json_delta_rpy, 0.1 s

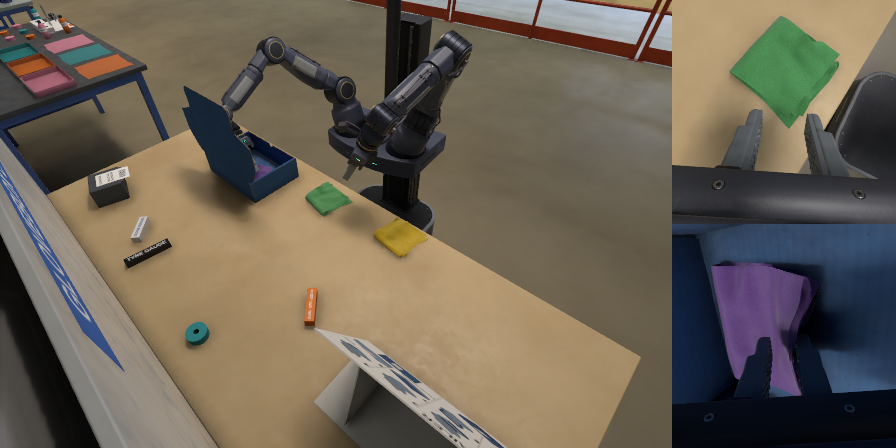R 581 -206 830, 5 59 -80, -7 -80 -59, 20. L 497 195 940, 17 -43 -89, -93 -37 0, 36. Base. Camera 1246 828 1675, -52 -49 -70, -64 77 -6

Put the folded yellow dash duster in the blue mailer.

{"right": {"position": {"x": -0.5, "y": -0.9, "z": 0.5}, "rotation": {"roll": -0.9, "pitch": 0.2, "yaw": 0.0}}}
